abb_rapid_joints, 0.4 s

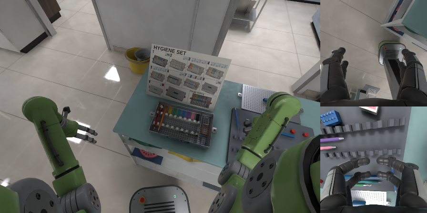R joints 45 -11 44 80 117 143 15, 341 -491 936, -5 -9 -99, 47 88 -10, 13, tips 18 -15 131, 18 14 131, -18 14 131, -18 -14 131. L joints 25 -36 75 74 62 -151 128, 381 334 988, 0 0 -100, 0 -100 0, 126, tips 18 74 147, 18 -74 147, -18 -74 147, -18 74 147. Torso joints 806. Base. Head -6 57. Camera 101 -7 1639, 54 -5 -84, -10 -100 0
T_ROB_R: MoveAbsJ [44.7,-11.2,43.8,79.6,117.3,143.4,14.6], vmax, fine, tool0;
T_ROB_R: g_MoveTo 12.8;
T_ROB_R: Set_thumb [18.4,-14.6,130.6];
T_ROB_R: Set_index [18.4,14.2,130.6];
T_ROB_R: Set_middle [-18.4,14.4,130.6];
T_ROB_R: Set_ring [-18.4,-14.3,131.1];
T_ROB_L: MoveAbsJ [24.6,-35.9,75.5,74.2,62.3,-150.5,127.7], vmax, fine, tool0;
T_ROB_L: g_MoveTo 126.1;
T_ROB_L: Set_thumb [18.4,74.0,146.6];
T_ROB_L: Set_index [18.4,-74.1,146.5];
T_ROB_L: Set_middle [-18.4,-74.1,146.5];
T_ROB_L: Set_ring [-18.4,74.1,146.5];
Set_torso [806.1];
Set_base [0.0,0.0,0.0];
Set_head [-5.6,57.3];

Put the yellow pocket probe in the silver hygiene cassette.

T_ROB_R: MoveAbsJ [59.5,-4.3,39.1,77.0,114.2,147.2,33.6], vmax, fine, tool0;
T_ROB_R: g_MoveTo 13.0;
T_ROB_R: Set_thumb [18.4,-14.0,130.7];
T_ROB_R: Set_index [18.4,14.3,130.6];
T_ROB_R: Set_middle [-18.4,14.5,130.5];
T_ROB_R: Set_ring [-18.4,-14.9,131.0];
T_ROB_L: MoveAbsJ [24.5,-35.9,75.5,74.2,62.2,-150.5,127.7], vmax, fine, tool0;
